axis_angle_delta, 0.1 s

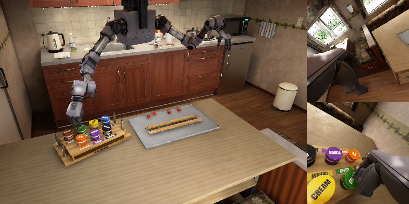R 467 -731 948, 0 -1 -100, 71 -71 1, 0, tips 20 44 80, 20 42 123, 5 44 74, -11 40 66, -27 37 60. L 539 458 1213, 0 0 -100, -100 -1 0, 66, tips 15 -6 125, 24 -88 125, 5 -87 126, -11 -40 66, -27 -38 59. Base. Camera 1541 -1064 1673, -68 56 -48, 63 78 1

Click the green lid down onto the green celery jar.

right position: -0.4 0.3 0.4; rotation: 0.35 0.93 -0.14 0.5; thumb: 0.1 0.1 0.0; index: 0.1 1.3 0.4; middle: 0.0 0.0 0.0; ring: 0.0 0.0 0.1; little: 0.0 0.0 0.0
left position: -0.1 0.1 0.1; rotation: 0.72 0.69 0.04 0.1; thumb: 0.0 0.0 0.0; index: 0.0 -0.1 0.0; middle: 0.0 0.0 -0.1; ring: 0.0 0.0 -0.1; little: 0.0 0.0 0.0
base: 0.0 0.0 0.0
